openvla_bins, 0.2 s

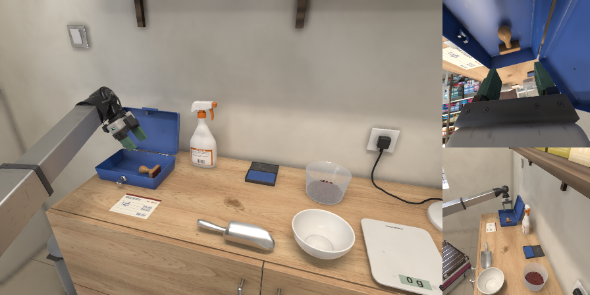R -312 -21 974, 52 79 33, 27 -53 81, 62. Camera 551, -1 -89 -45

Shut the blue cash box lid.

121 106 124 147 114 141 177
